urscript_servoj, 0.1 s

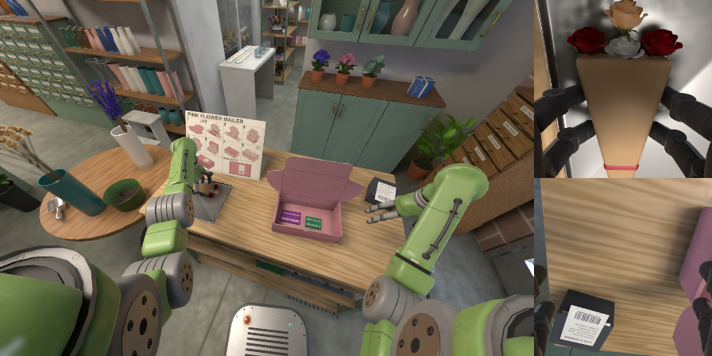R joints 32 -24 90 59 73 -156 -52, 441 -392 174, 18 0 -98, 0 100 0, 126, tips 19 -74 147, 18 74 146, -18 74 147, -18 -74 146. L joints 19 30 44 17 36 -110 6, 614 375 25, 0 0 -100, -98 19 0, 57, tips 18 36 147, 18 -37 146, -18 -31 146, -18 30 147. Torso joints 744. Base. Camera 111 7 728, 65 6 -76, 9 -100 0
servoj([0.5576, -0.4270, 1.5627, 1.0376, 1.2764, -2.7223, -0.9050]) # right
rq_move(0) # right
set_thumb([0.019, -0.074, 0.147]) # right
set_index([0.018, 0.074, 0.146]) # right
set_middle([-0.018, 0.074, 0.147]) # right
set_ring([-0.018, -0.074, 0.146]) # right
servoj([0.3238, 0.5191, 0.7631, 0.2989, 0.6265, -1.9231, 0.1044]) # left
rq_move(140) # left
set_thumb([0.018, 0.036, 0.147]) # left
set_index([0.018, -0.037, 0.146]) # left
set_middle([-0.018, -0.031, 0.146]) # left
set_ring([-0.018, 0.030, 0.147]) # left
set_torso([0.744])
set_base([0.000, 0.000, 0.0000])

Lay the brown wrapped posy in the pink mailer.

set_index([0.018, 0.074, 0.147]) # right
set_middle([-0.018, 0.074, 0.146]) # right
set_ring([-0.018, -0.073, 0.147]) # right
servoj([0.3227, 0.5132, 0.7772, 0.2979, 0.6309, -1.9330, 0.1104]) # left
rq_move(169) # left
set_thumb([0.018, 0.031, 0.146]) # left
set_index([0.018, -0.029, 0.146]) # left
set_middle([-0.018, -0.023, 0.145]) # left
set_ring([-0.018, 0.022, 0.145]) # left
set_base([0.000, 0.000, 0.0001])
